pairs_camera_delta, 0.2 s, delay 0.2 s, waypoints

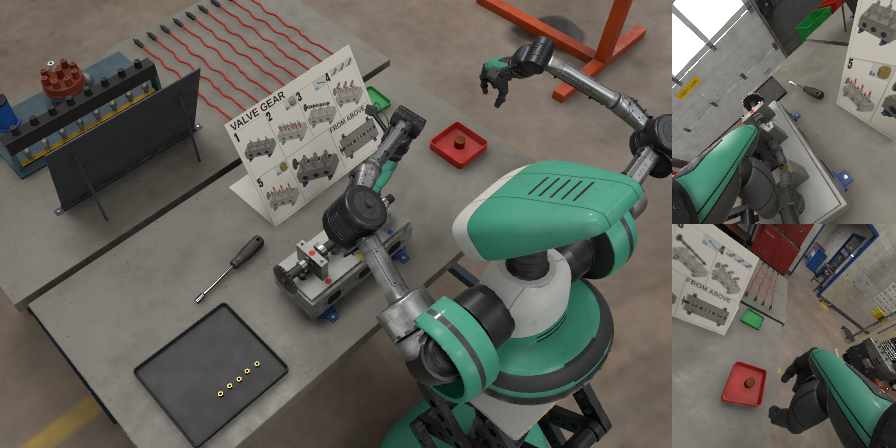R 384 -316 1682, 2 61 80, -43 -71 55, 23, tips 15 21 125, 15 73 125, 6 44 74, -10 40 66, -21 39 59. L 70 -62 1616, 2 60 80, 78 -51 37, 3, tips 18 -32 107, 19 -57 109, 7 -43 74, -10 -40 66, -22 -39 60. Base. Camera 1404, -2 -61 -80

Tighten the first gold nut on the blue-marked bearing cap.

R: position x=-1 y=+1 z=-1 rotation rx=+0.2 ry=+0.1 rz=-0.1 grip=+1 thumb thumb_x=+0 thumb_y=+0 thumb_z=+0 index index_x=+0 index_y=+0 index_z=+0 middle middle_x=+1 middle_y=+0 middle_z=-1 ring ring_x=+0 ring_y=+0 ring_z=+0 little little_x=+1 little_y=+0 little_z=+0 | L: position x=+1 y=+1 z=+0 rotation rx=-0.4 ry=-3.1 rz=-4.4 grip=-3 thumb thumb_x=+1 thumb_y=-6 thumb_z=-3 index index_x=+1 index_y=+6 index_z=-4 middle middle_x=+0 middle_y=+0 middle_z=-3 ring ring_x=+0 ring_y=+0 ring_z=-3 little little_x=+1 little_y=+0 little_z=-3 | base forward=+0 left=+0 turn_left=+0.0
